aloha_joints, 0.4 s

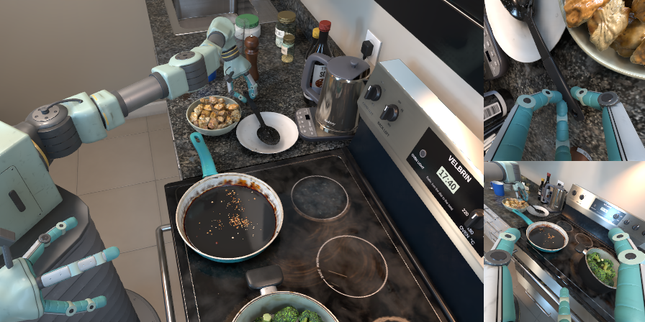R joints 69 33 -35 142 -125 80 -74, 371 15 292, 28 90 -33, 93 -34 -16, 142, tips 0 -82 147, 71 41 147, -71 41 147. L joints 92 66 99 46 -37 -113 -29, 199 832 28, 44 0 -90, -62 -72 -31, 11, tips 0 19 147, 8 -8 143, -6 -8 143. Torso joints 369. Camera 761 -149 870, -36 60 -72, 86 51 -1
[1.607, 1.147, 1.731, 0.804, -0.640, -1.973, -0.505, 0.08, 0.000, 0.019, 0.147, 0.008, -0.008, 0.143, -0.006, -0.008, 0.143, 1.197, 0.582, -0.604, 2.477, -2.176, 1.398, -1.292, 1.00, 0.000, -0.082, 0.147, 0.071, 0.041, 0.147, -0.071, 0.041, 0.147, 0.369]

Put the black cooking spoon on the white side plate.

[1.610, 1.141, 1.730, 0.817, -0.638, -1.977, -0.509, 0.00, 0.000, -0.007, 0.132, 0.004, 0.012, 0.134, -0.009, 0.009, 0.139, 1.197, 0.582, -0.604, 2.477, -2.176, 1.398, -1.292, 1.00, 0.000, -0.082, 0.147, 0.071, 0.041, 0.147, -0.071, 0.041, 0.147, 0.369]
